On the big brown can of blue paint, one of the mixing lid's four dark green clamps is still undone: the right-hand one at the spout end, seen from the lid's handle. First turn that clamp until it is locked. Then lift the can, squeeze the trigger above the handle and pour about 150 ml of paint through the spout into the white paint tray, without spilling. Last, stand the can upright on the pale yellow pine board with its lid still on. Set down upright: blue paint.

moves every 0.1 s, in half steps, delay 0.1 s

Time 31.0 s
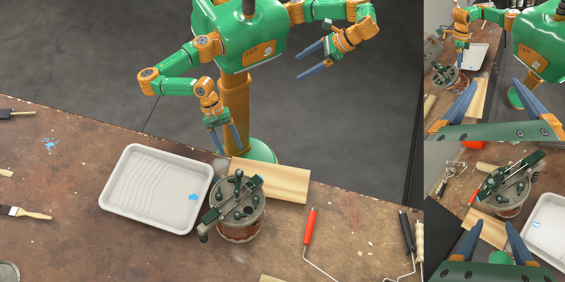C559 R489809421535581453406530482051e425775474 L546772473425567499507508599080e598755519

R459476459479478499500
R453472440473480500500
R449468426469484502500
R447464414465488501500
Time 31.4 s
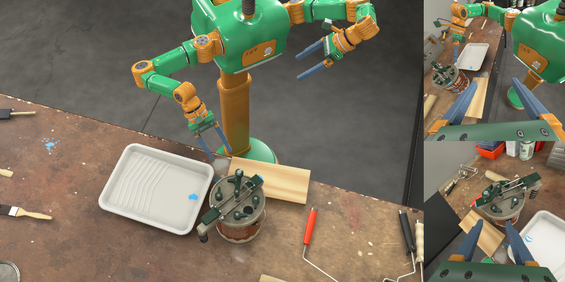C559 R481804414543574448410527465051e422775479 L546772473425567499506508599080e598755519

R447462408462490500500
R446460404460490500500
R446462406461490502500
R451464415463492502500
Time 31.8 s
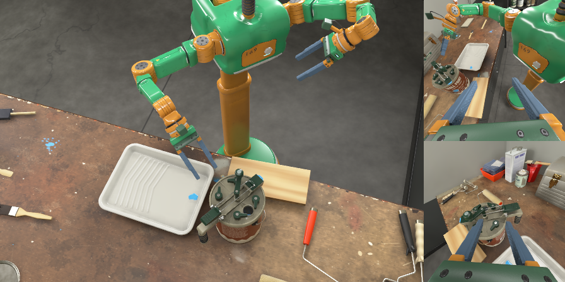C559 R469795392549557434415516450051e424775477 L546772473426567499506508599080e598755519

R456468422466494500500
R465474438473496500500
R473478450477496501500
R483484466484496501500
